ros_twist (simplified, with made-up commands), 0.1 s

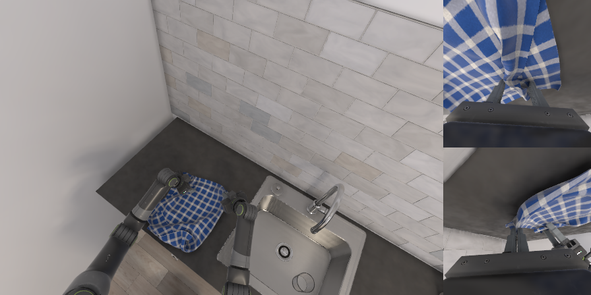R 705 149 243, 32 64 -70, -90 44 -1, 2. L 661 330 191, 42 -20 -89, 42 91 0, 51. Camera 313 -25 1267, 49 28 -83, 56 -83 6

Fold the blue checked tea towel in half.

right_twist: {linear: {x: 0.000, y: 0.000, z: 0.000}, angular: {x: 0.00, y: 0.00, z: 0.00}}
right_gripper: {position: 0.000}
left_twist: {linear: {x: 0.019, y: 0.037, z: 0.019}, angular: {x: -0.01, y: -0.04, z: -0.01}}
left_gripper: {position: 0.073}
